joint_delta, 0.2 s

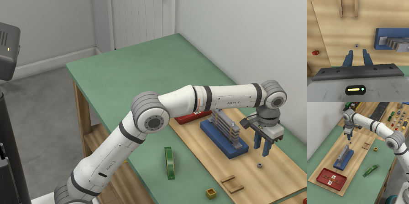R joints 14 33 63 0 84 -19, 665 -148 89, 0 0 -100, -9 100 0, 30. Torso joints 294. Base. Camera -149 -980 1154, 36 70 -62, 89 -46 -1

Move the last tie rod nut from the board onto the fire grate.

R505507534500459460500 B500500500
